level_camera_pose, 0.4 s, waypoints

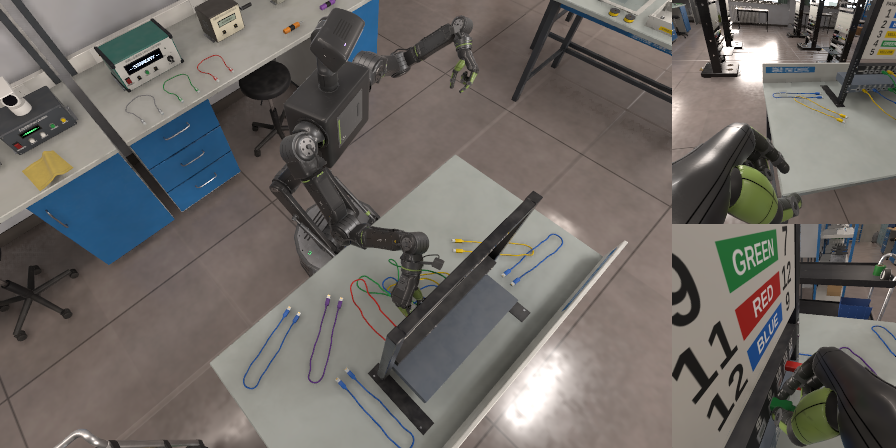R 179 1118 316, 41 78 -48, -75 -1 -66, 0, tips 13 39 123, 15 61 126, 7 45 63, -10 43 56, -22 41 51. L 413 1036 1187, -43 77 -48, -75 0 67, 14, tips 15 -26 124, 15 -67 125, 6 -44 74, -10 -40 66, -21 -39 60. Base. Camera 1322, -5 87 49, 100 6 0
R545780329541578452425499434000t500500500i500500500m500500500r500500500l500500500 L603759547457577452425500567014t500500500i500500500m500500500r500500500l500500500 B500500500

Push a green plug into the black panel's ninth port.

R544780329542578453426500433000t506529485i508465483l501500501 L604759547457577453425499567014t500501500i499500500m500500499r500500499l500500499
